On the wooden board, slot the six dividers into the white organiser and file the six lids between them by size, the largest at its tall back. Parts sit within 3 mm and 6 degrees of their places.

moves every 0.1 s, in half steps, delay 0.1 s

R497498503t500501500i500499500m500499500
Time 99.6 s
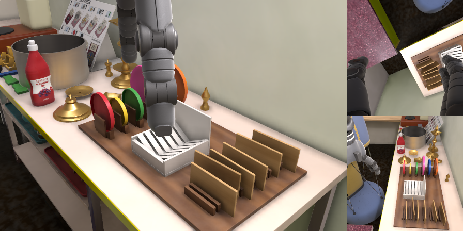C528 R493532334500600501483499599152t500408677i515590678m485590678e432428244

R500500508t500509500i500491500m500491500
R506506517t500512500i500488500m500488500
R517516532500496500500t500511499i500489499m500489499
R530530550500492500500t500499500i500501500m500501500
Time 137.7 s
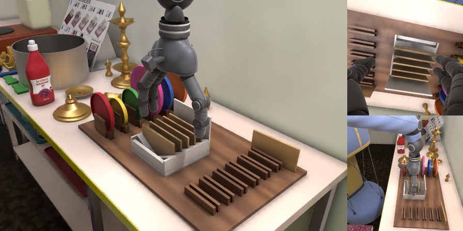C528 R502585409499600499427500569129t500424677i515575678m485575678e484453313

R600474498501496499500e502498513
R600482498500496497500e505504518
R602488496500496497500e507508525
R602496496500496497500e508514532
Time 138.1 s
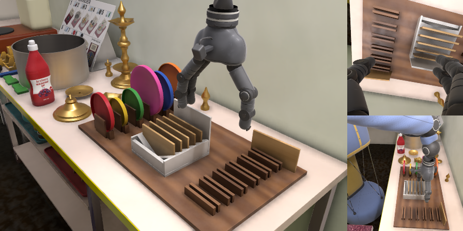C528 R525580408499600500425499566129t500424677i515575678m485575678e483451316

R602506496500496497500e511522535
R600516498500496497500e516532542
R593524496e517538543
R575536498501498496500
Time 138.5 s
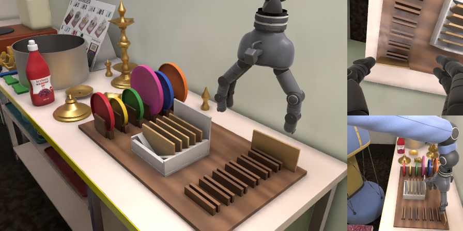C528 R547583406499600500423499564129t500424677i515575678m485575678e485455323

R550540499e519554520
R523532499e517552508
R504520501e513538504
R499508501
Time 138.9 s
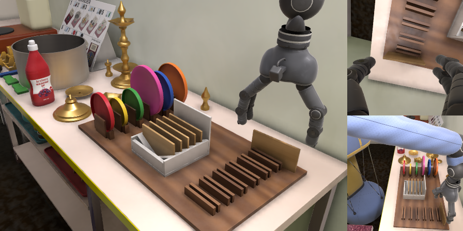C528 R557590406499600500423499564129t500424677i515575678m485575678e489464328

hold
hold
R499506501
R499518501t500501500i500499500m500499500
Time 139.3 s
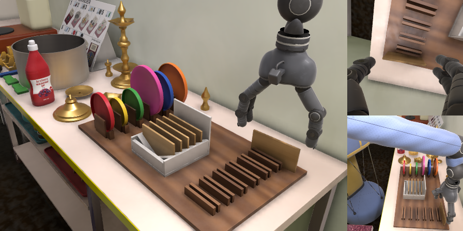C528 R557591406500600500423500564129t500424677i515575678m485575678e489466327

R497530503t500504501i500496501m500496501
R497536503t500503500i500496500m500496500
R497530500t500511500i500489500m500488500
R497518500i500489500m500488500
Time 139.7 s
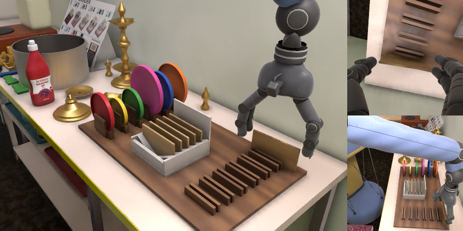C528 R557598406500600500423500564122t500427677i515571678m485571678e490470328

Rt500508500i500495500m500495500
R496500502t500494500i500495500m500501500
Rt500498500i500499500m500497500
Rt500502501i500497500m500494501
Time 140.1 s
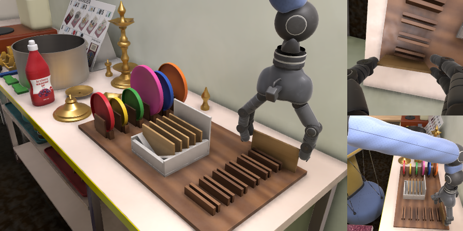C528 R557600406500600500423500564113t500429677i515562678m485567678e491471328

R499496501t500510501i500493500m500489501
R499486501
R497470500t500509500i500494500m500489500
R494442500t500509500i500496500m500488500
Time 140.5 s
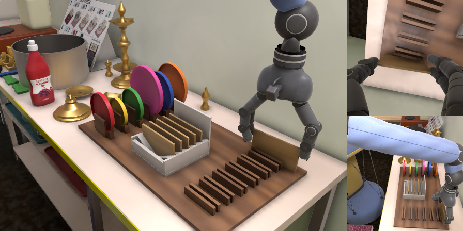C528 R557599406500600500423500564107t500431677i515556678m485565678e491471328

R486420501
R466408501e483444489
R442408501499502501500
R422420502
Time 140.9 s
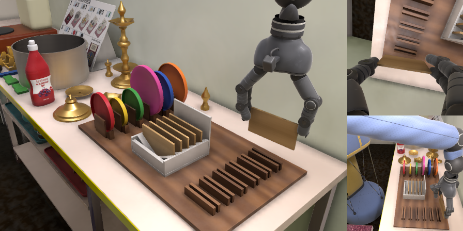C528 R552582406501600500423500564105t500432677i515553678m485566678e488461324

R407438501499502501500
R395456501499504501500e483468460
R391468503499504501500e486476462
R385482503500504503500e489486465
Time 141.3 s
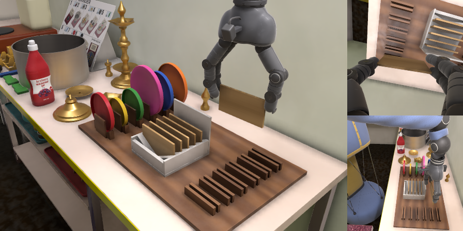C528 R532570406501600500425501566105t500432677i515553678m485566678e483451315

R385494500500504503500
R385504500500504503500
R387516502499504501500e501510482
R390532501499504501500e505516488
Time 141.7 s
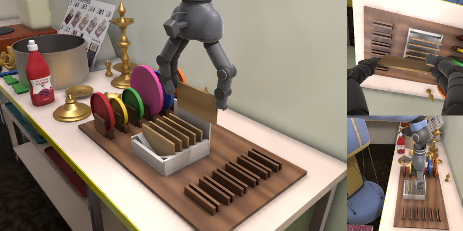C528 R508569406501600500427501568105t500432677i515553678m485566678e480448307

R397544503500504503500e510524495
R418556503
R441562502
R466552501
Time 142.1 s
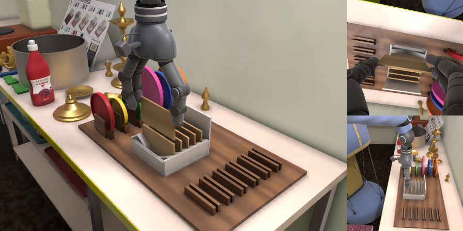C528 R488580406501600500428501570105t500432677i515553678m485566678e482452306

R486532501
R496514502
hold
hold
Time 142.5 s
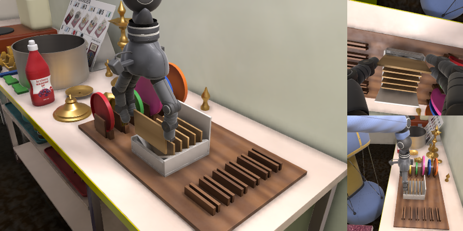C528 R486587406500600500428500570105t500432677i515553678m485566678e484458307

hold
R499500501
R500506503500498500500
R500506503
R499504501
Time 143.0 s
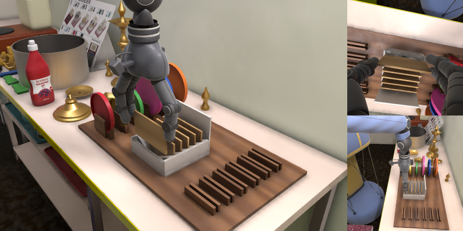C528 R486588406500600500428500569105t500432677i515553678m485566678e485458307

R497502500
R497504500
R497506503
R497506503
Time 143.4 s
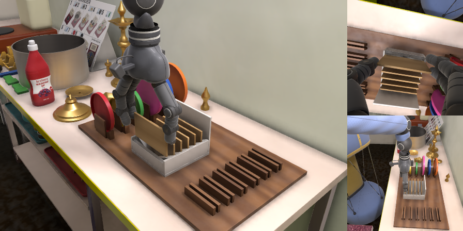C528 R486589406500600500428500569105t500432677i515553678m485566678e485459307

R497506500
R497506500
hold
hold
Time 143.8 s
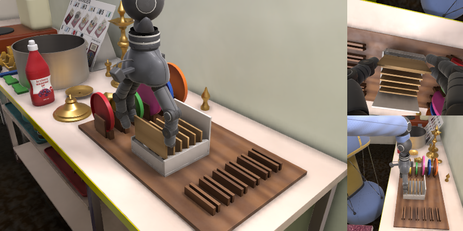C528 R486591406500600500428500569105t500432677i515553678m485566678e486461307

R499498501
hold
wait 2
R499506501e500500503
R499516501e503508506
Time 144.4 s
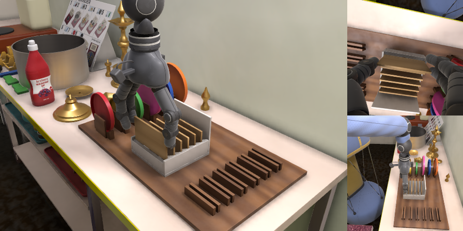C528 R486591406500600500428500569105t500432677i515553678m485566678e486461308

R499520501
R499520501
R497516500
R496510502t500506501m500490501
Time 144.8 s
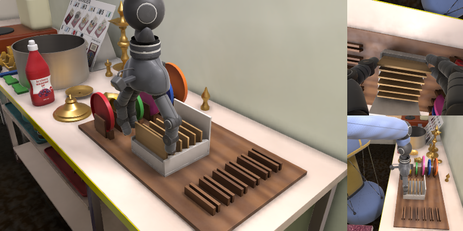C528 R486596406500600500428500569105t500432677i515553678m485566678e486463309

R496506502t500502500m500497500
R499506501t500499500i500501500m500501500
Rt500498500i500503500m500502500
Rt500497500i500504500m500503500
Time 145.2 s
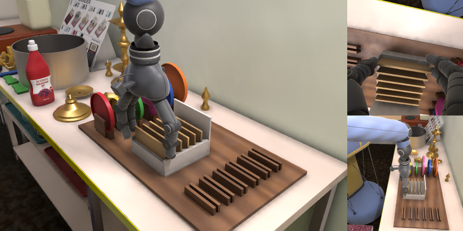C528 R486598406500600500428500569107t500431677i515553678m485567677e487465309

Rt500496500i500505500m500504500
Rt500490500i500519500m500511500
Rt500494500i500518500m500507500
R497494500t500502500i500509500m500499501
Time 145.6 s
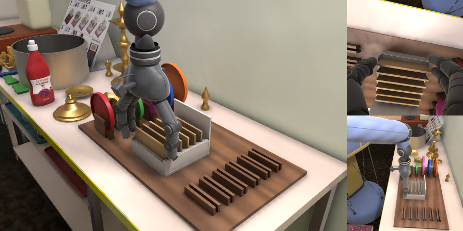C528 R486598406500600500428500569119t500425677i515562679m485573678e487465309

R497482500t500496500i500509499m500504500
R499466507t500490501i500514500m500511501
R501446520499496499500t500489500i500512500
R503436530499488499500t500494500i500509500m500508500e489458520
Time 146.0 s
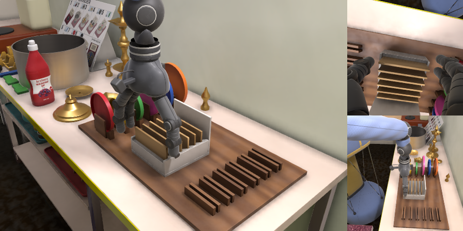C528 R486595406500600501428500569139t500418677i515579678m485581678e486463309

R504444537500476500500t500495500i500504500e490460526
R504460537499466501500t500497500
R504472534499462501500
R501478531500462500500
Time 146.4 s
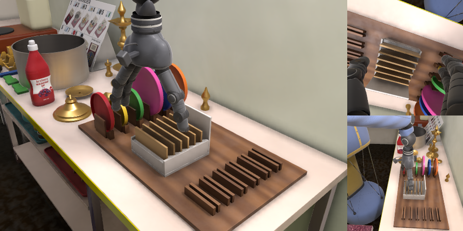C528 R487584413500600500417500556152t500410677i515589678m485589678e484454314

R498482528500462500500
R500482527500462500500
R502484527500462500500e495484523
R501486525500462500500e494482521
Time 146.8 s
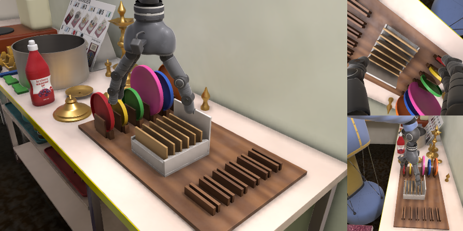C528 R488580419500600500405500530152t500410677i515589678m485589678e483451320

R500486524500462500500e495486520
R500486524501462499500e496488519
R500488524500464500500e497488521
R498490523500464500500e497490521
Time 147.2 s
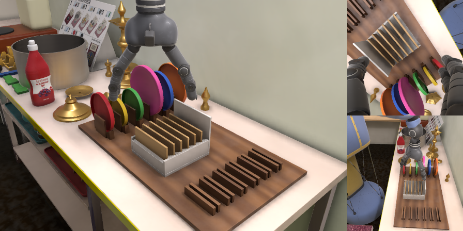C528 R488577425500600500400500501152t500410677i515589678m485589678e482447326

R498490523500462500500e497490521
R498488523500462500500e496490519
R500488524500462500500e495490520
R498490523500462500500e495490520
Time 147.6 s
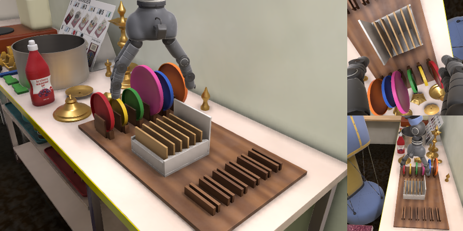C528 R488575429500600500404500473152t500410677i515589678m485589678e481443331

R498492523500464500500e495490520
R498492523500464500500e495490520
R497492521500462500500e495490520
R497492521500462500500e495490520
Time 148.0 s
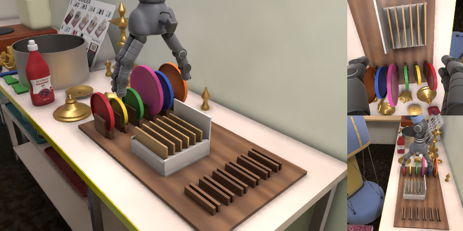C528 R489574434500600500415500447152t500410677i515589678m485589678e479441336

R497492521500462500500e494490521
R497492521500462500500e492490520
R497492521501464499500e494490519
R497492521500464500500e495492520
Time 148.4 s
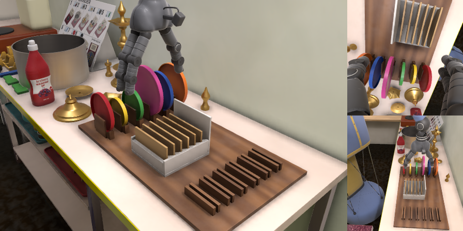C528 R488572438500600500434500425152t500410677i515589678m485589678e477437341

R497492521500462500500e494492521
R497494521500462500500e492492520
R497494521500462500500e492490520
R497494521500462500500e494492521
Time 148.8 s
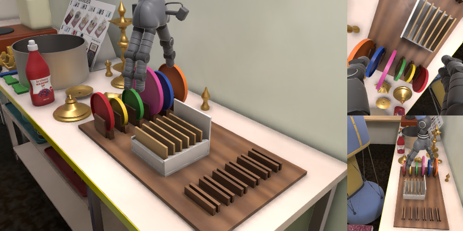C528 R488571443500600500458500409152t500410677i515589678m485589678e475435346

R495494520500464500500e492492520
R495496520500464500500e491492522
R495496520501462501500e491490522
R497494521501462501500e491490522
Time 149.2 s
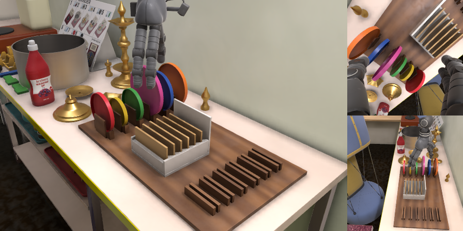C528 R487571447500600500485500401152t500410677i515589678m485589678e473432351

R495494520500464500500e492492523
R492496520500462500500
R495496520500462500500
R495498520501462499500
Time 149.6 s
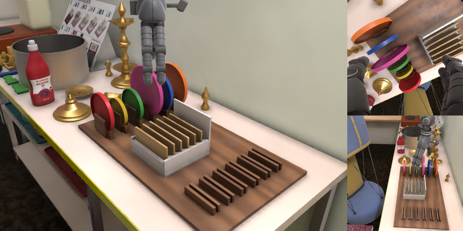C528 R487570451500600500514500401152t500410677i515589678m485589678e470429356

R494498521501464499500
R494498521500464500500
R494498521500462500500
R491502522500462500500
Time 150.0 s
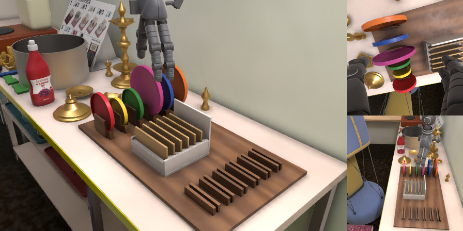C528 R486570455500600500541500409152t500410677i515589678m485589678e468427361

R491504522500464500500
R491506522500468500500e488498530
R491514524500472500500
R491520522500480500500
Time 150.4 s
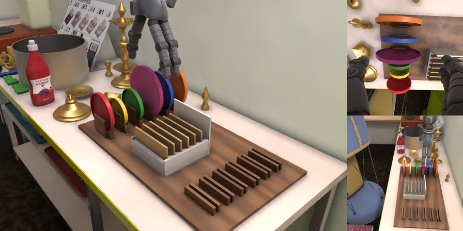C528 R485571460500600500564500423152t500410677i515589678m485589678e465426367

R491522516
R495520509
R497510503
hold
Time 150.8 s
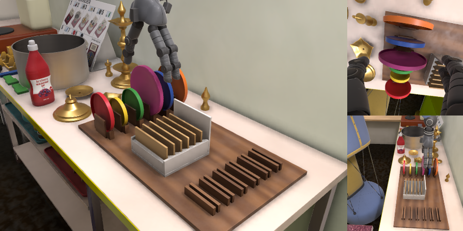C528 R484576463500600500571500429152t500410677i515589678m485589678e465428371

hold
R496504502
R494514503
R494530503
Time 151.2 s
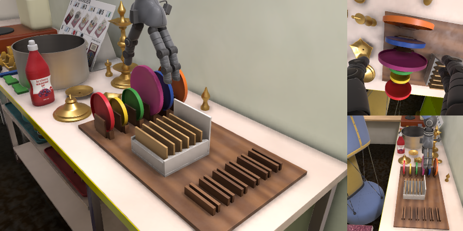C528 R483577463500600500570500429152t500410677i515589678m485589678e466429371

R496538504t500501500
R497540503t500503501i500498501m500498501
R497534500t500503500i500497500m500497500
R497524500t500510500i500489500m500489500
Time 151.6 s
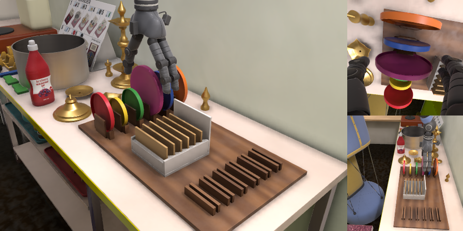C528 R483585464500600500570500429152t500411677i515588678m485588678e468434374

R496516502t500510499i500490499m500490499
Rt500509499i500490499m500490499
R499500501t500497500i500503500m500502500
Rt500500502i500503501m500499502
